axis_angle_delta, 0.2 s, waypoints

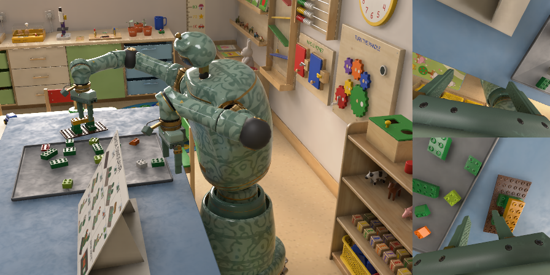R 560 -344 99, -1 0 -100, 56 -83 0, 45. L 393 299 163, 0 0 -100, 0 -100 0, 110. Base. Camera 819 1597 893, -35 -83 -43, -92 39 0

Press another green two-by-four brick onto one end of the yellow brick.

right position: -0.3 2.9 -0.6; rotation: 0.01 -0.03 1.00 10.0
left position: 0.0 0.0 0.0; rotation: -0.22 -0.91 -0.35 0.1
base: 0.0 0.0 0.0
